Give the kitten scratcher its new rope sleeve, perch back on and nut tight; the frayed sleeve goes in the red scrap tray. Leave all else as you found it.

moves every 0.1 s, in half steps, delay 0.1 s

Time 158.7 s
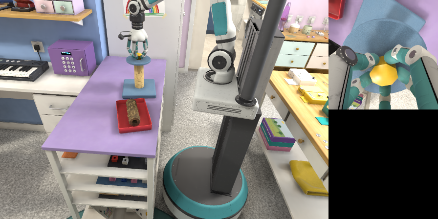C536 R469618542501600500539500592032t500477645i521487645m518516645r488521645l477497645e553513505

R500494504500558500500i481522486m477488487r507476487l527491486
R500494504500558500500i482524485m475489486r506476487l528489485
R500494504502550501500i483526485r505476487l528487485
R500494504502538501500i483527485m473490486r505475487l529486485
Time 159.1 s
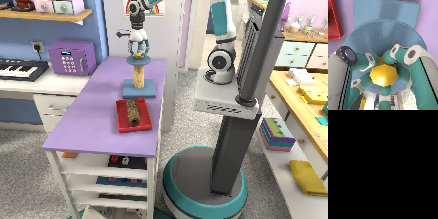C536 R469618542500600500572500569031t500477645i520486645m519515645r488521645l477499645e553513505

R504498502500488500500
Rm473491486
hold
hold
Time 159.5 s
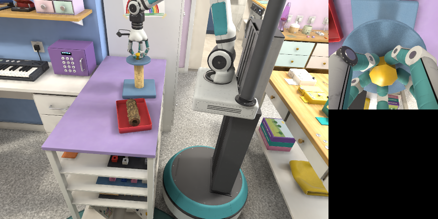C536 R468618542500600500572500569031t500477645i520489645m516518645r485519646l477495646e553513505

hold
R504498500500518500500
R504498500500530500500
R504498502500532500500m474490486
R504498502500532500500
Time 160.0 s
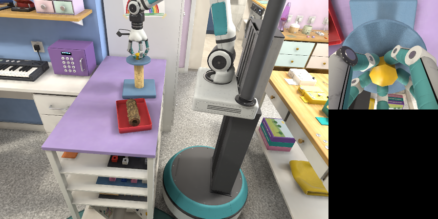C536 R468618542500600500578500563031t500477645i520488645m517518645r485519645l477496646e553513505

R502498501500492500500
Ri484527485m471491485r508476486
hold
hold
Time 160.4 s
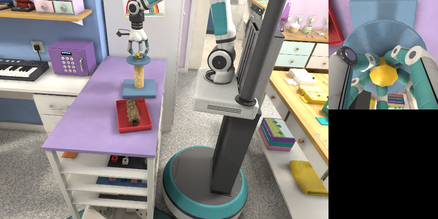C536 R468618542501600500577499564031t500478645i520488645m516518645r484518646l477495646e553513505

hold
Rt500510495i488514492m484491492r507486493l520496491
R504496502t500502499i498503499m497499499r501497499l504499499
Rt500499500i501500500m500501500r499500500l500499500
R504494502r499500500l500499500
Rt500500499i501501500m499501500r499500500l500499500
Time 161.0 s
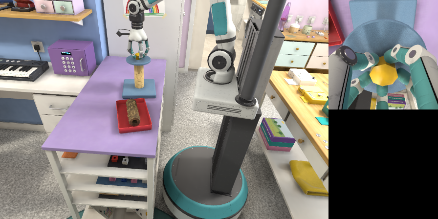C536 R469618542501600500578500563035t500475646i522486646m518520646r483520646l475496646e553513505

R502494501t500500499m500501499r500501499l500499499
Rt500497499i504501499m501503499r498503499l497498499
R502490501t500491501i510501500m504508500r496507500l492495500
R502470501t500487501i516500500m506511501r495510501l487492500
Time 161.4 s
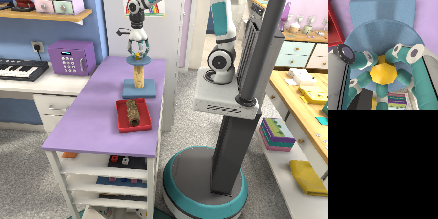C536 R468617542501600500578500562039t500474645i524487645m518521645r482521645l473495646e553513505

R504446502501502503500t500486501i515499501m506511501r494511501l488493500
R504428500503502508500t500487501i513498501m506511501r493511501l489495501
R504424500507500514500t500489500i511498500m506510500r493511500l490496500
R506434501514500531500t500492500i507498500
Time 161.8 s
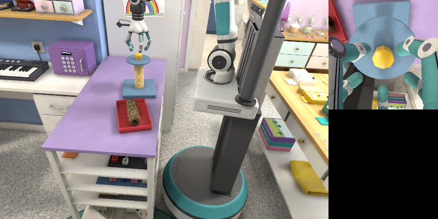C536 R469605542496600502579502561069t500457646i541486646m525534647r475534647l459487646e559512503

R506448501521500545500t500496500i504499500l495498500
R507456499521500545500
R504466500517500535500
R504480502509500518500
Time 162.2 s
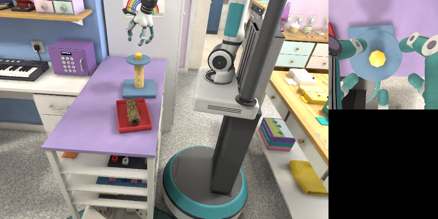C536 R469593542467593515576517563082t500451646i546485646m529540646r471540646l454485646e578510494

R501494503504500506500
hold
hold
R502498501
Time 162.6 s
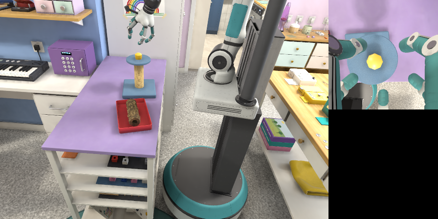C536 R469592542462591518575519563082t500451646i546485646m529540646r471540646l453485646e583511492

hold
hold
hold
hold
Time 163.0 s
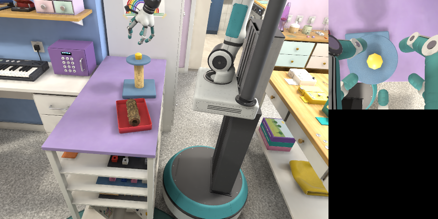C536 R469592542462591518575519563082t500451646i546485646m529540646r471540646l453485646e583511492

hold
hold
hold
hold
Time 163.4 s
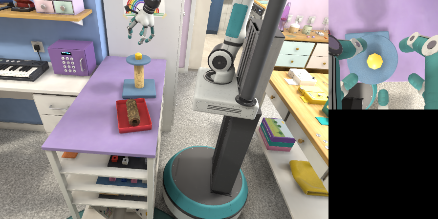C536 R469592542462591518575519563082t500451646i546485646m529540646r471540646l453485646e583511492

done
